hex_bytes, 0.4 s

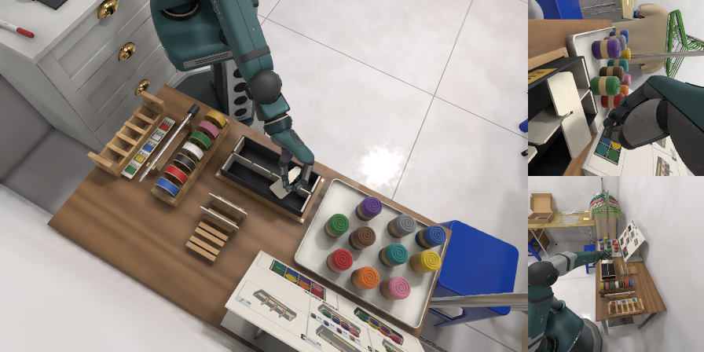R 111 730 280, -18 75 -63, 91 -11 -39, 0, tips 15 41 123, 21 52 125, 5 50 125. Base. Camera 1632, 6 92 38, 100 -7 0

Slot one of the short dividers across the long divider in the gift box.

8067C88088979208B49008016A181180397C8127F895C80C800800800
